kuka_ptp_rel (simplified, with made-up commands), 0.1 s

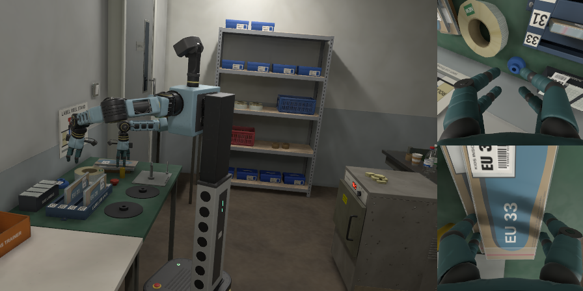R joints 46 7 -60 68 -138 90 -66, 494 -26 865, 0 0 -100, 43 -91 0, 102, tips 19 -59 131, 19 59 131, -19 59 131, -19 -60 131. L joints 95 83 -113 109 84 -47 -31, 491 359 989, 39 -19 -90, -45 82 -36, 30, tips 18 23 131, 19 -23 131, -19 -23 131, -19 23 131. Torso joints 799. Base. Camera -783 1649 1533, 36 -90 -25, -92 -39 8

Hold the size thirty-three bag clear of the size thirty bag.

R: GRIP(87.0)
R: SET_thumb({thumb_x 0.0, thumb_y 3.2, thumb_z 0.6})
R: SET_index({index_x 0.0, index_y -5.4, index_z 0.8})
R: SET_middle({middle_x 0.0, middle_y -5.4, middle_z 0.8})
R: SET_ring({ring_x 0.0, ring_y 4.6, ring_z 1.6})
L: PTP_REL {A1 -0.72, A2 1.14, A3 -0.03, A4 0.57, A5 -1.53, A6 1.67, A7 -5.96}
L: GRIP(30.1)
